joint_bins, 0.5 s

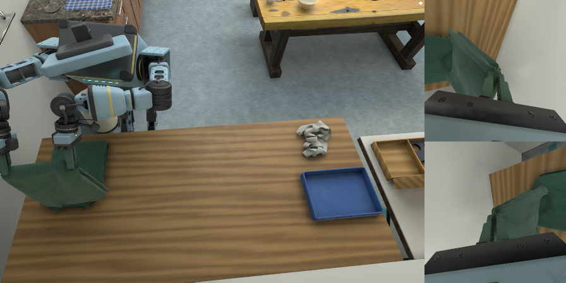R joints 143 22 -84 75 74 -84 -51, 681 -122 385, 67 1 -74, -72 -24 -65, 7. L joints 148 22 -89 85 78 -85 -12, 631 89 384, 66 0 -75, 72 24 65, 10. Torso joints 372. Base. Camera 927 611 1172, -49 -5 -87, -11 99 1

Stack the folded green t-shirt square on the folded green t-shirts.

128 128 128 129 128 128 128 10 128 128 128 129 128 128 129 13 128 129 88 123
